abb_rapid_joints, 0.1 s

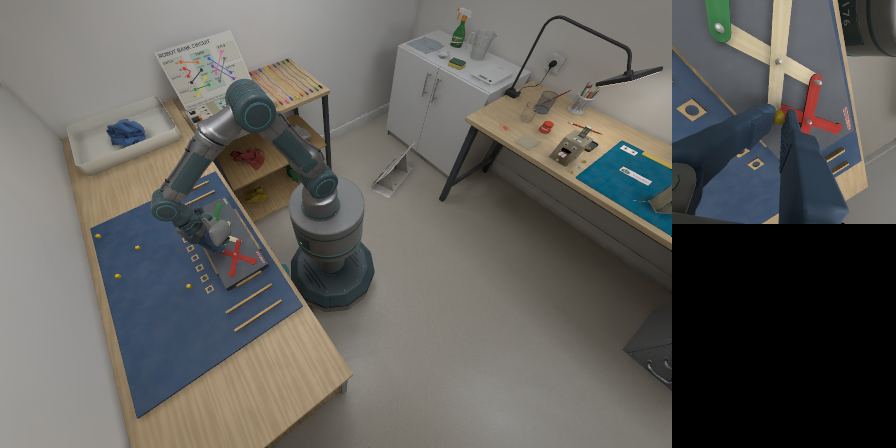R joints 4 19 109 12 66 -55, 471 14 910, -20 21 -96, -66 69 29, 13. Torso joints 48. Base. Camera 406 668 1778, -31 -46 -83, -81 59 -2
MoveAbsJ [4.4,18.9,108.6,12.3,65.7,-54.6], vmax, fine, tool0;
g_MoveTo 13.1;
Set_torso [47.7];
Set_base [0.0,0.0,0.0];

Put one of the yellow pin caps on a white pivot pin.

MoveAbsJ [4.5,19.6,109.1,12.4,64.5,-54.9], vmax, fine, tool0;
g_MoveTo 9.3;
Set_base [0.1,0.0,0.0];
